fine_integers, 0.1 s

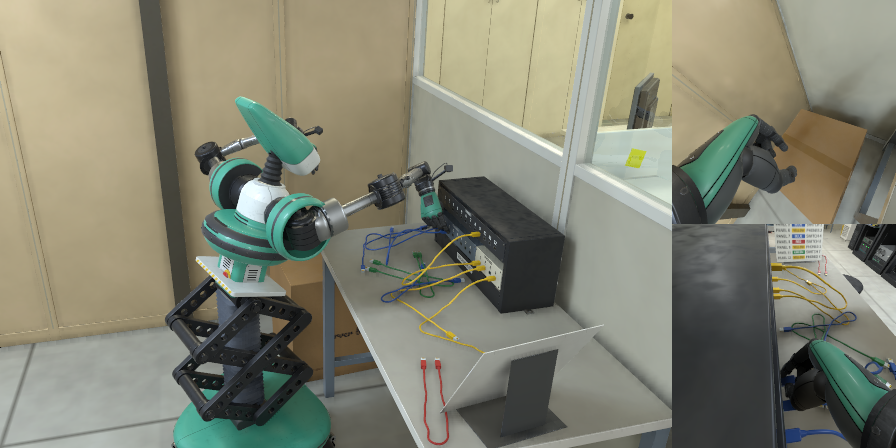R 685 -203 867, 46 -24 -85, -69 -71 -17, 0, tips 0 45 119, 16 60 127, 6 45 63, -10 43 56, -22 42 51. L 487 345 963, 14 -17 -97, -76 -65 0, 14, tips 15 -27 124, 15 -68 126, 6 -43 74, -10 -40 66, -21 -39 59. Base. Camera -756 -1633 1776, 51 75 -41, 83 -56 0
68472,-20257,86741,27387,-11847,8331,0,-2,4490,11881,1593,6049,12653,642,4510,6294,-975,4306,5578,-2196,4160,5088,48662,34535,96321,27506,-12744,3107,1377,1505,-2659,12403,1513,-6761,12561,646,-4312,7427,-1006,-3990,6582,-2147,-3853,5941,0,0,0

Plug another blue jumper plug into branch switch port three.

69226,-20323,86251,27461,-11755,8493,0,1580,6282,11212,2183,2867,11141,639,4505,6297,-987,4258,5606,-2148,4119,5174,48990,34506,96162,27502,-12736,3050,1386,1515,-2639,12406,1496,-6788,12553,640,-4323,7449,-1009,-3993,6554,-2121,-3853,5941,0,-3,0
